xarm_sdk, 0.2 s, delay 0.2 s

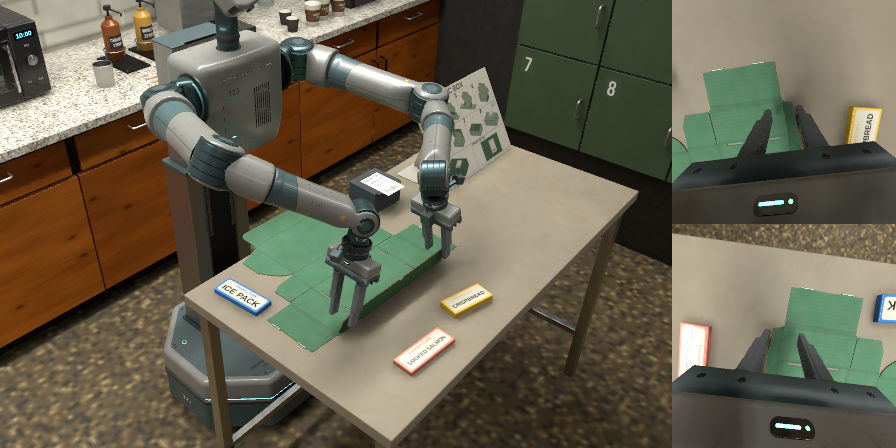R 691 -225 54, -1 -21 -98, -100 2 0, 51. L 700 144 54, 0 21 -98, 100 -2 0, 46. Base. Camera 1485 -1127 1155, -55 61 -57, 74 68 1
right.set_servo_cartesian([690.6, -224.8, 53.6, 179.9, -11.9, -91.1])
right.set_gripper_position(338)
left.set_servo_cartesian([699.9, 143.8, 53.9, -179.9, -12.0, 88.8])
left.set_gripper_position(303)
base.move(0.0, 0.0, 0.0)

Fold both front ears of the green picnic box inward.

right.set_servo_cartesian([690.5, -224.4, 53.5, 179.9, -11.9, -91.1])
right.set_gripper_position(3)
left.set_servo_cartesian([699.5, 143.8, 52.7, -179.9, -12.0, 88.8])
left.set_gripper_position(0)
base.move(0.2, -0.1, 0.0)
